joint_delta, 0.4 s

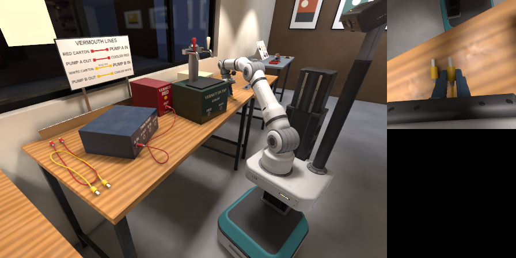R joints 113 46 54 -9 101 162, -210 -542 50, 1 39 -92, 100 -9 -3, 15. Torso joints 310. Base. Camera 866 286 507, -57 -66 -49, -76 65 0

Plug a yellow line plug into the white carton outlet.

R508475505498514462486 B500500500
